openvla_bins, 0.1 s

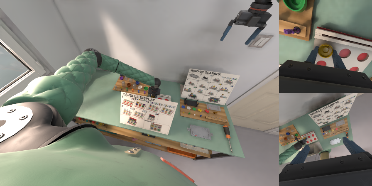R 529 -294 531, 0 61 79, 93 29 -23, 110. L 139 42 978, 1 61 79, 98 17 -14, 46. Base. Head 22 52. Camera 838, 0 -61 -79

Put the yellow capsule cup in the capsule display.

128 128 128 128 128 128 255 129 128 128 129 128 128 131 128 128 128 128 128
